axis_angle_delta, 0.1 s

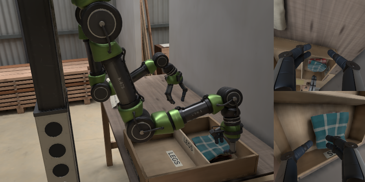R 534 -232 96, 6 44 -90, -4 90 44, 34, tips 0 -26 145, 12 25 146, -12 25 146. L 496 143 161, 4 -24 -97, 99 14 0, 44, tips 0 31 145, 12 -30 147, -12 -30 147. Base. Camera -14 -1011 685, 23 91 -35, 97 -26 -4

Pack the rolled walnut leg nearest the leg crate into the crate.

right position: 0.0 0.1 0.5; rotation: -0.70 0.00 0.72 0.7; gripper: 5.0; thumb: 0.0 -0.9 0.0; index: 0.0 0.9 0.0; middle: 0.0 0.9 0.0
left position: -0.1 0.0 0.0; gripper: 5.2; thumb: 0.0 0.4 0.0; index: 0.0 -0.4 0.0; middle: 0.0 -0.4 0.0
base: 0.0 0.0 0.0
